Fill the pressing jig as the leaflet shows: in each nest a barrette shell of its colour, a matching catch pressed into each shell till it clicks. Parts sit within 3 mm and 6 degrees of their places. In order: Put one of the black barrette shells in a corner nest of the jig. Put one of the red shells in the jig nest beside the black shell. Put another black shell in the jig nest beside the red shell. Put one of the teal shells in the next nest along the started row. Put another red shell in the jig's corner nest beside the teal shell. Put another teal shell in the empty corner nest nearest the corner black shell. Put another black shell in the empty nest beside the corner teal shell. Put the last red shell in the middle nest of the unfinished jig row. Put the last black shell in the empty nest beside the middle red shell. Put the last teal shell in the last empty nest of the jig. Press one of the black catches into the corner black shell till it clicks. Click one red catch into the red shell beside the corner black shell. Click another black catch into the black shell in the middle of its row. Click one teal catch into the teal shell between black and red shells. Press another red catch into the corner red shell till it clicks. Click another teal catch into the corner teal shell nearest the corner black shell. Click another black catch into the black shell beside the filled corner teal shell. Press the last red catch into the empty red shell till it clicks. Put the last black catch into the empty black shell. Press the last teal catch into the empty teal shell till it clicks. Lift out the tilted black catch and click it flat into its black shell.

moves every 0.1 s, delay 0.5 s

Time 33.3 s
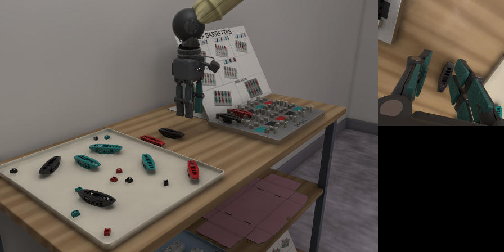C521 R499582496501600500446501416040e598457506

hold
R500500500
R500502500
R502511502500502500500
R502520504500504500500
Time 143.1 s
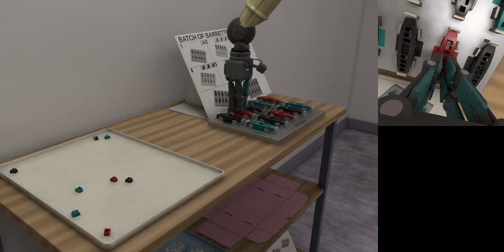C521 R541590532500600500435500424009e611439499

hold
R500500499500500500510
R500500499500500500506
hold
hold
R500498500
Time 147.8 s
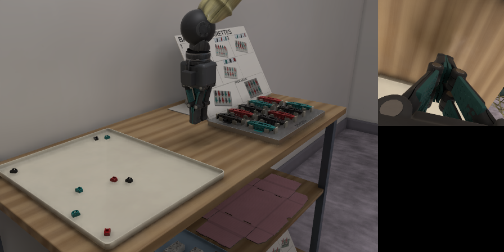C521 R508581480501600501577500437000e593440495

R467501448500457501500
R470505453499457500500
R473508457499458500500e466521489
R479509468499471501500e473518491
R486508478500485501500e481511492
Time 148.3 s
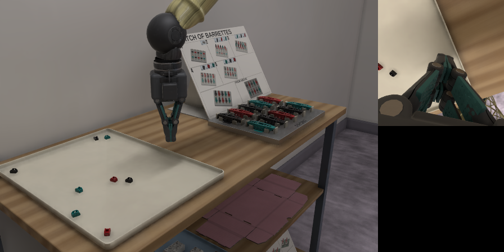C521 R488581449501600500598499521000e573446491

R493504489e490506496
R498502497499499500500e498502500
Re501500501
hold
hold
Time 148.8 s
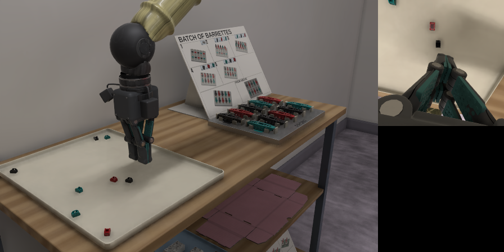C521 R475584428501600500565499576000e554455484

hold
R496507506500488500521
R493516510500477500500
R495524509500483500500e494522507
R498527503e492518503
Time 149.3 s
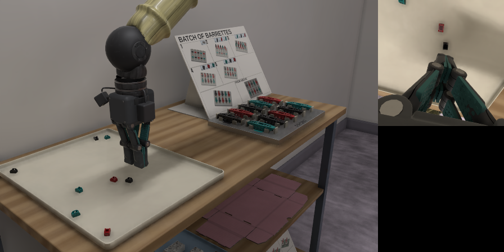C521 R473585425500600500561500579000e551457482

R500520500e493511500
R500510499e496505499
Re499500499
R500500499
hold
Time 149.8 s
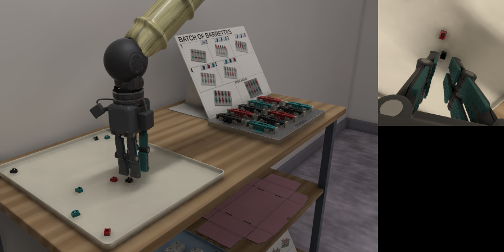C521 R471593428501600499542500591021e550463485

hold
R500500500500500500479
hold
hold
hold
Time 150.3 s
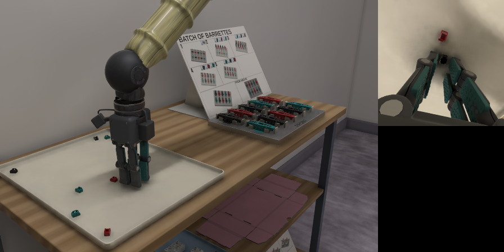C521 R471597428500600500543500590021e548466484

R500498500
R500489500
R501479501500501500500e509489502
R506473508500509500500e517483505
R513473518500518500500e525479509
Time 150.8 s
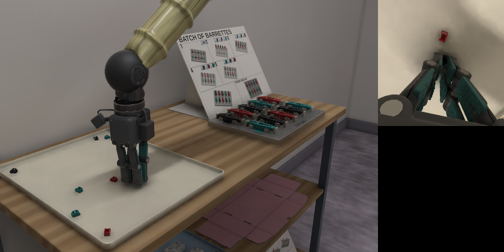C521 R471597428500600500543500590009e548466484

R522476531500529500500e534477513
R528481540500538500500e540477515
R533489546500542500500e542481515
R534496549500542499500e541485514
R535500551500542499500e541488514
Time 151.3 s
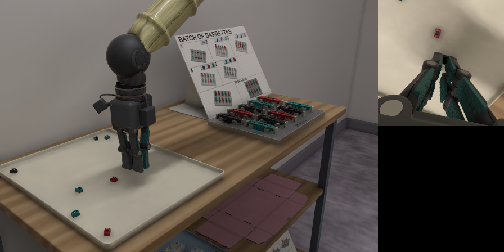C521 R473588431500600500551500586009e552461485

R535500551500541499500e540488512
R536499551500542500500e540488510
R536499551501542500500e540490509
R536500551501542499500e538492507
R535500551500542499500e536492505
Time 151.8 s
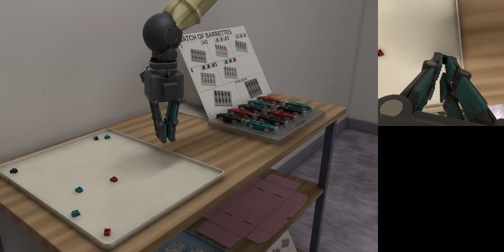C521 R487581451499600500592501538009e573450493

R535500550500542499500e534492504
R535499551501542499500e533493503
R535500551501541499500
R534500551500542500500
R534499551500542500500e526495500
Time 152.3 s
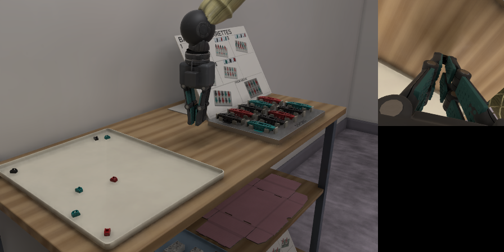C521 R509582482499600499589500454009e596445500

R535499551501542499500e524496500
R536499551501542499500e520496499
R535500551501542499500e516497498
R532502547500542499500
R528505542500540499500
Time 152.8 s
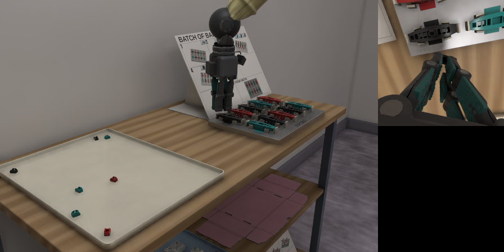C521 R528582510499600499529499404009e615442502

R521506531501528499500
R514505521501514500500e502503502
R508502510501505500500e504503502
R503500503
hold
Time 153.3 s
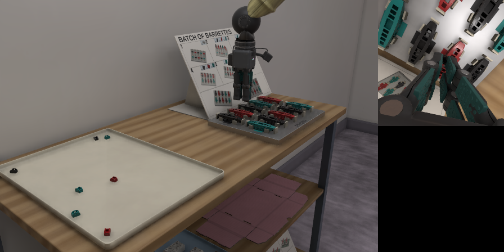C521 R546582536499600499452499412009e627441502

hold
R499500499
hold
hold
hold
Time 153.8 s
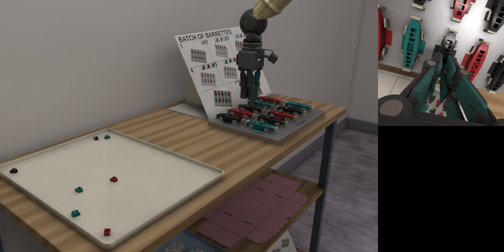C521 R552584544500600500435500424009e628442502

hold
R499504500
R498510500
R498511500
R499508500
R500505499
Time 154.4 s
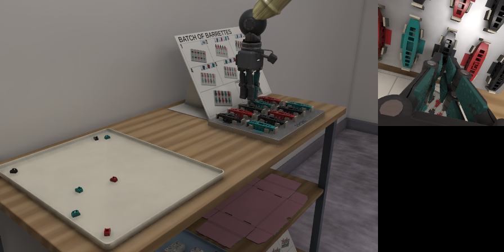C521 R552585544500600500435500424009e628442502

R500503499
R500502499
R500503499
hold
hold
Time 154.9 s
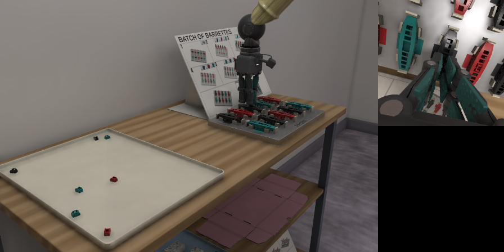C521 R551588544500600500435500424009e625444504

R500500500500500500510
R500500500500500500506
hold
hold
R500499499
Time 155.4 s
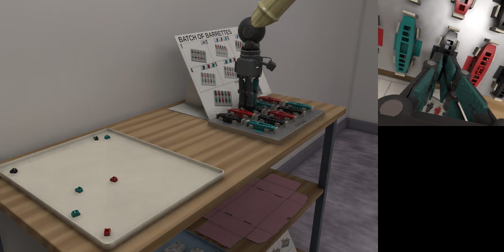C521 R551590544500600500435500424009e624445504

R500496499
R500493499
hold
hold
R499499500
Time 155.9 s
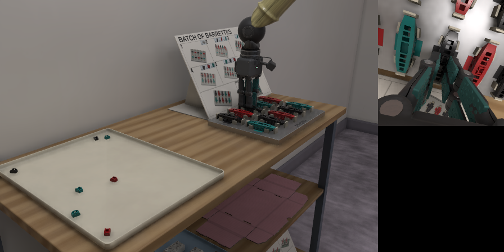C521 R551590544500600500435500424015e624445504

hold
hold
hold
R500500499500500500485
hold
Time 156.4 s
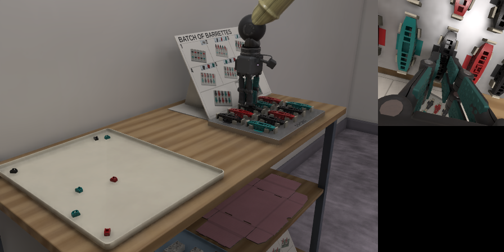C521 R551589544500600500435500424015e625444503

hold
R500499500
R500500500
R500503499
R500508499e498505503
R500513500e496508505
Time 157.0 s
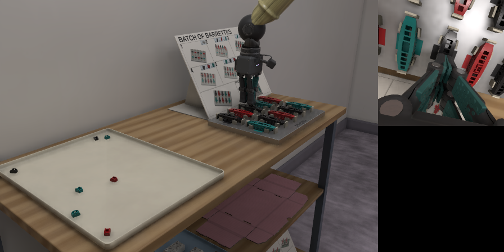C521 R551589544500600500435500424000e625444503

R500514500e495508505
R500514500e496507504
Re497506503
hold
hold
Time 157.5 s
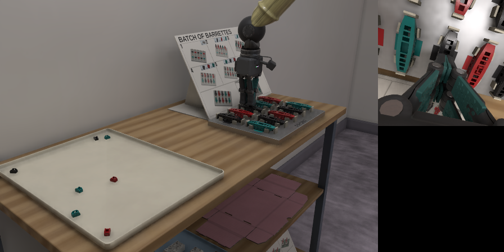C521 R551590544500600500435500424000e625445504

R501506500
R501498500
R500490500
R499483498
R493481490e501489493
R485485480e492488492
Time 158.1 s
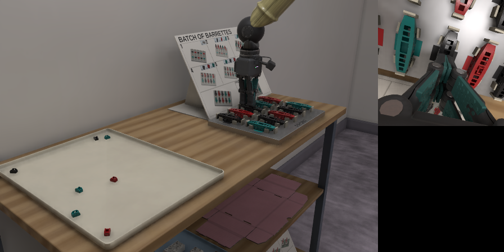C521 R551590544501600500436500424000e624446505

R473489470e479486490
R465492461e469485488
R459496453e461486486
R457498450e457488485
R456499450500499500500e455490484
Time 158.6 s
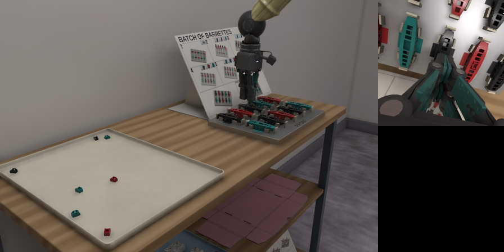C521 R550585543499600500435500424000e626442502

R455500450e455492482
R454500450e454494481
R454500450e455495480
R454499449e455497478
R455500450e457499477
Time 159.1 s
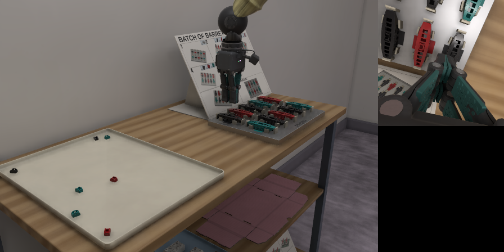C521 R531581522500600500435500424000e608434495

R455500451499499501500e458500476
R454500451e459502475
R454499451500499500500e460503474
R455499451e461505473
R454500451e462506472
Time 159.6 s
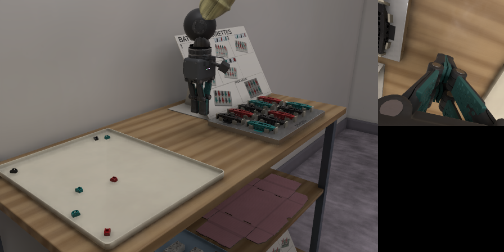C521 R507581494500600501436501423000e582430483

R454501451e463508472
R454500451
R454500451499499501500
R454499451
R455500453e469514471
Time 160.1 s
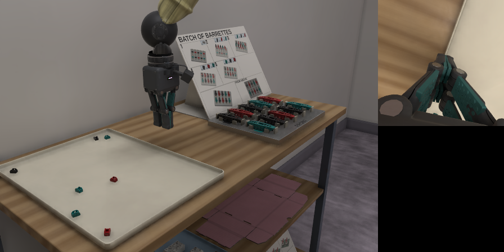C521 R482581468501600501437501422000e560431468

R458504456e470517473
R463508462e472519476
R472510470e478517480
R481509480e485513487
R491504490e493506494
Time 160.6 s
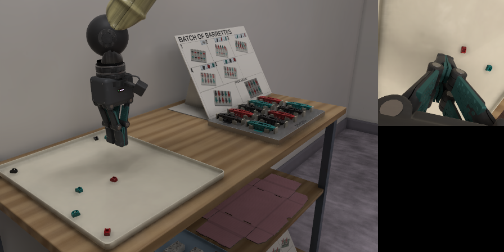C521 R457581441501600500438500422000e539436451

Re498501499
hold
hold
hold
hold
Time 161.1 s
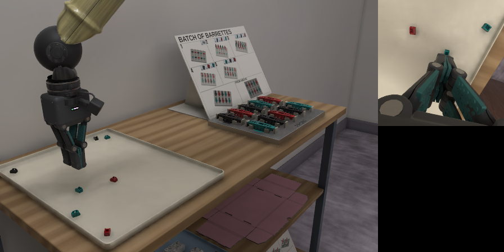C521 R439585422501600500438500422000e526445439

R500500501
R500500502
hold
hold
R500500500
hold
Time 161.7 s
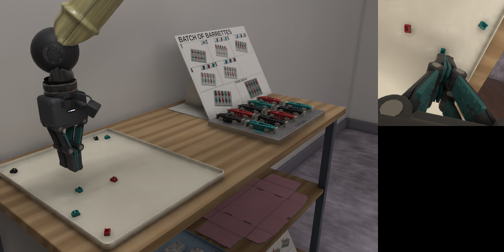C521 R439585421500600500438500422000e526445439

R500504498501495500521
R501511496501486500500
R501520495500485500500
R500526498
R500524500e492517503
R500515499500500500500
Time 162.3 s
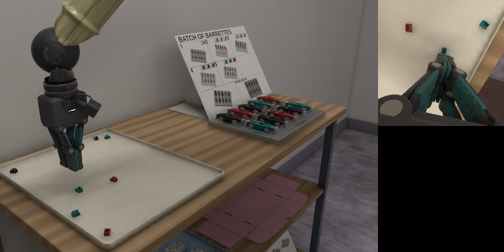C521 R439586422500600500438500421000e526446439

R500506499
hold
hold
hold
R501500500500500500479
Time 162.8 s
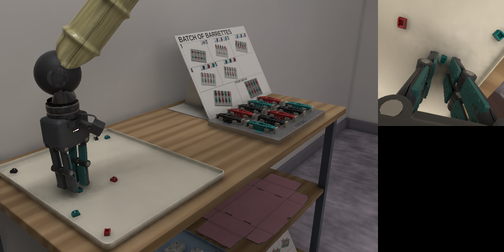C521 R439597421500600500451500413021e522453440

hold
R500499500
hold
hold
hold
R500495500
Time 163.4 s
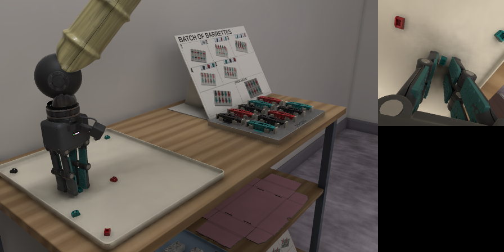C521 R439597421500600500451500413020e522454441

R500484500
R504475504
R512471512
R521473523500501500500
R530478532500502500500e529476523
R537485539500502499500e531480528
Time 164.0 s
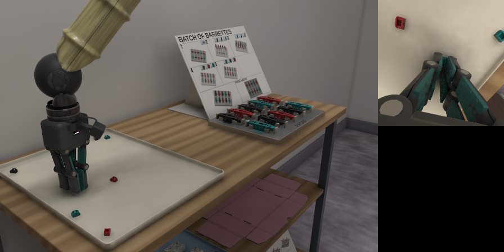C521 R439597421500600500451500413009e522453441

R541493543500502499500e532483529
R542498545500502499500e531487529
R543500546500502499500e532489529
R543500546500502500500e533490528
R543500545500502500500e533492526
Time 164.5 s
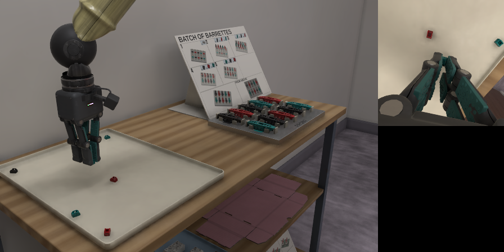C521 R447583430499600500450500413009e533441447

R542499546500502499500e535493526
R543500546500502499500e536495526
R542500545501502499500e536495525
R541499545501502500500
R541500545500502500500
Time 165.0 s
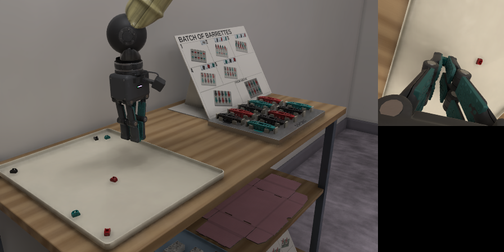C521 R470582454499600500447499415009e551434463

R542500546500502499500
R542500546501502499500e539501522
R541499545501502500500
R541499546500502500500
R541500546500502499500e541506518
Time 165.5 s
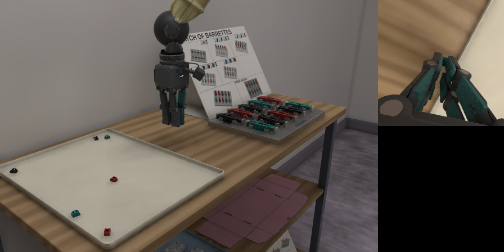C521 R493582479499600500444500417009e571431477

R541500546501502499500e541507516
R541500545501502499500e540507515
R541498546501502500500e540508514
R541499547500502500500e540509513
R540500546500502499500e538511512
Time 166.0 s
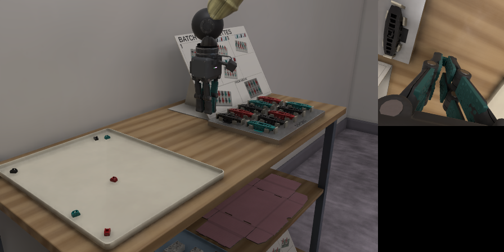C521 R514582501499600500441499419009e594432490

R540500547501502499500e537512510
R538501545501502500500e534513509
R536503541e529515509
R529505533501501499500e521513507
R520506524
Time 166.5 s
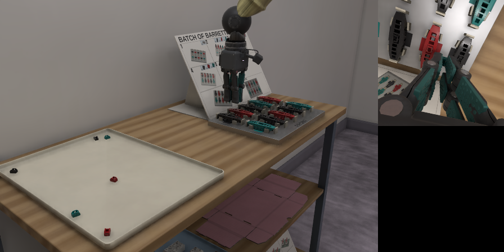C521 R537582527499600500438499422009e617437498

R511504514
R505501505
R502499500
hold
R499499499
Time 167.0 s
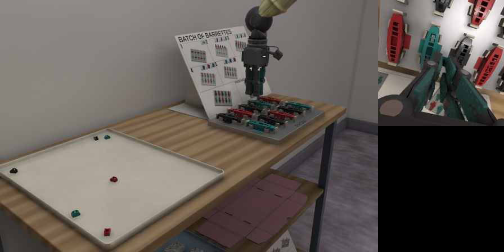C521 R557583551499600499436499424009e635445504

R498499499
R498499499
R498499498
R498499498
hold
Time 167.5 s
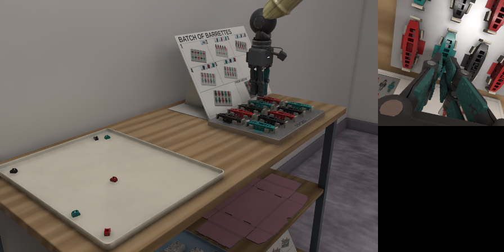C521 R562585556500600500435500424009e637447505

hold
R500499499
hold
hold
hold
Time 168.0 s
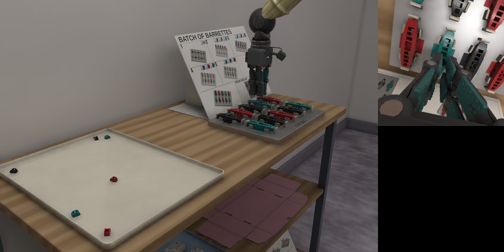C521 R562584556500600500435500424009e636446505

hold
R501500500
hold
hold
R500499499
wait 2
R501505499
R502510500
R501511500
R500508500
R500505499
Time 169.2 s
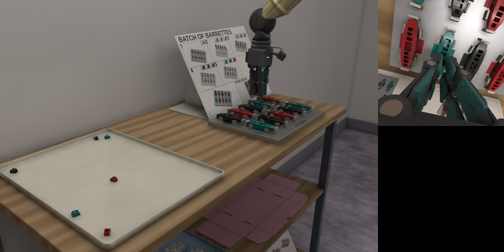C521 R562584556500600500435500424009e636446504

R500503499
R500502499
R500503499
hold
hold
